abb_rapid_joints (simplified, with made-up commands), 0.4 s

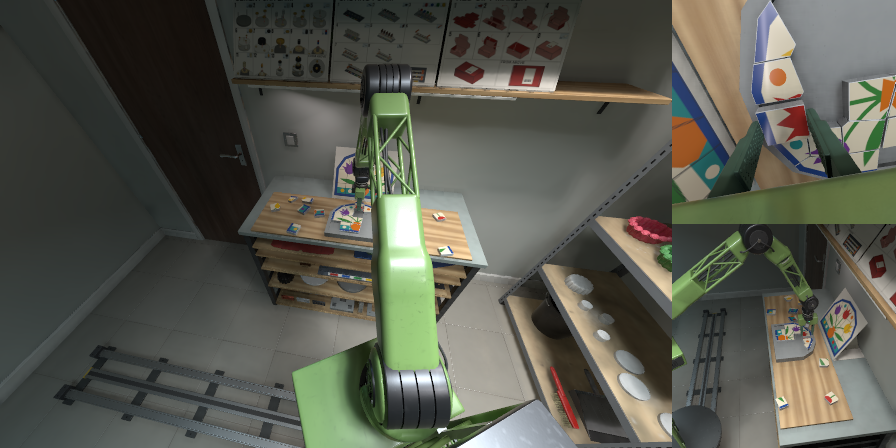R joints 19 54 98 -1 28 102, 860 -278 945, 0 -1 -100, -87 50 -1, 55. Torso joints 816. Base. Camera 17 167 1740, 67 -24 -70, -34 -94 0
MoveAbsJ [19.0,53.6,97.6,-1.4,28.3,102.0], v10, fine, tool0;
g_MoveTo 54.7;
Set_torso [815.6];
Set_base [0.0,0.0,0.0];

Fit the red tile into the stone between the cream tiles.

MoveAbsJ [19.0,54.3,97.7,-1.4,27.6,102.0], v30, fine, tool0;
g_MoveTo 44.3;
Set_base [0.1,0.0,0.0];
